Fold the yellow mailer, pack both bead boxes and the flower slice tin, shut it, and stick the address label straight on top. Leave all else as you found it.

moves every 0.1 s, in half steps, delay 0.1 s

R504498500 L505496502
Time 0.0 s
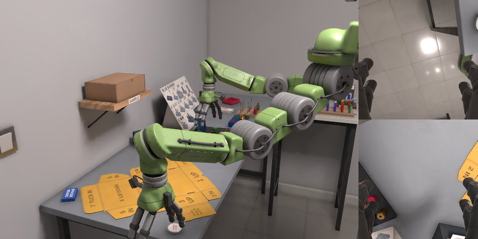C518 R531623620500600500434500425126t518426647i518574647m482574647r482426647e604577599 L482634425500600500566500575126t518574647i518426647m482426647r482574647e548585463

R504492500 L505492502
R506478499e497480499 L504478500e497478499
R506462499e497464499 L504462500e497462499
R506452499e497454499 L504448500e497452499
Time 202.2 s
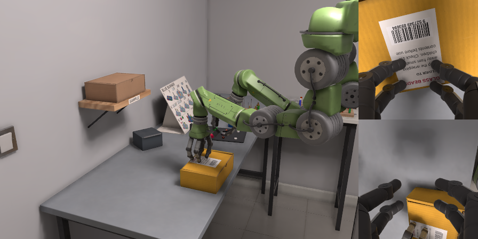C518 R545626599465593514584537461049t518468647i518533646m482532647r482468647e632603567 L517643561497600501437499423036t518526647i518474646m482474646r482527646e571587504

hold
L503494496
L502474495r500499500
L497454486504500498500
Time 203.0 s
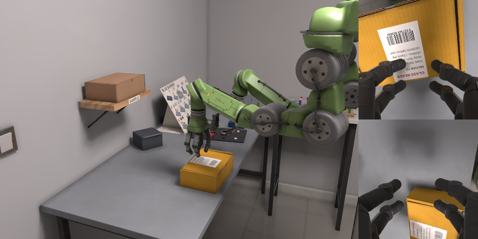C518 R545626599465593514584537461049t518468647i518533646m482532647r482468647e632603567 L514631549503600508437508423036t518526647i518474646m482474647r482526646e572582496

L475460401515500486500e489504456
L474460402515500486500e485496461
L474462408513502487500e481488467
L486476440507502492500
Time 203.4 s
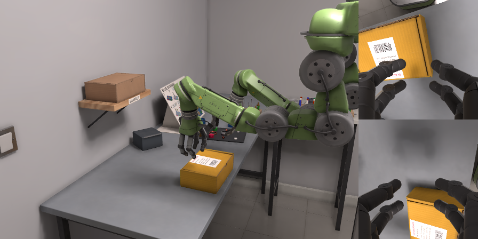C518 R545626599465593514584537461049t518468647i518533646m482532647r482468647e631604567 L509622529513597520438524425036t518526647i518474646m482474647r482526646e570582487

hold
L504498498
L503498501500500500500
L501498502
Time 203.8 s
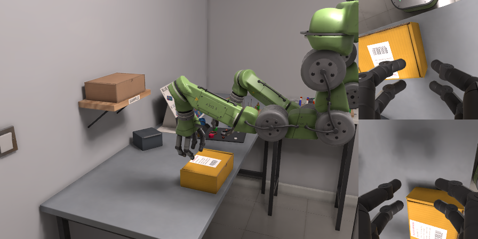C518 R545626599465593514584537461049t518468647i518533646m482532647r482468647e631604567 L508621526514597521438525426036t518526647i518474646m482474647r482526646e569581487

hold
L502498499
hold
hold
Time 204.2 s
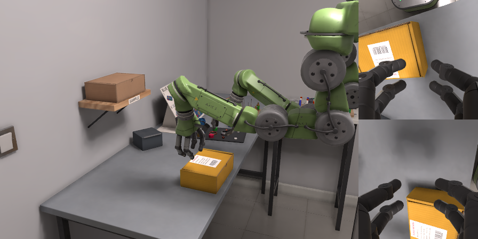C518 R545626599465593514584537461049t518468647i518533646m482532647r482468647e631604567 L508621526514597521438525426036t518526647i518474646m482474647r482526646e569581487

hold
hold
hold
hold
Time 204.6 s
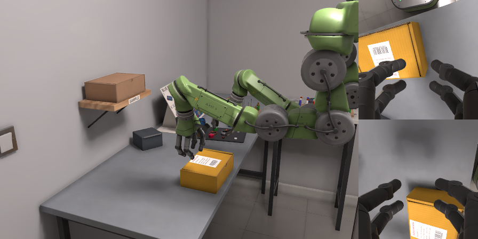C518 R545626599465593514584537461049t518468647i518533646m482532647r482468647e631604567 L508621526514597521438525426036t518526647i518474646m482474647r482526646e569581487

hold
hold
hold
hold
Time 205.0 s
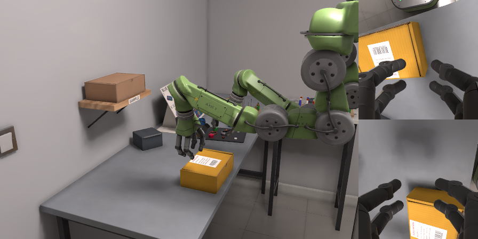C518 R545626599465593514584537461049t518468647i518533646m482532647r482468647e631604567 L508621526514597521438525426036t518526647i518474646m482474647r482526646e569581487

done
